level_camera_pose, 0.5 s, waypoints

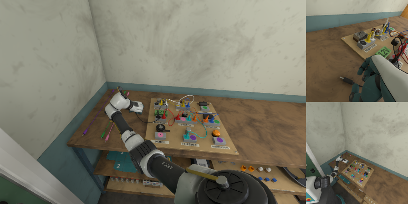R -98 544 619, -15 93 35, 92 0 38, 13, tips 17 27 106, 17 67 107, 6 43 74, -10 40 66, -21 39 59. Base. Head -41 34. Camera 561, 2 60 80, 100 -4 0
R475636405485593535592500538013t500500500i500500500m500500500r500500500l500500500 B500500500 E500500

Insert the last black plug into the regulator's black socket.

R474641409487593534593499538013
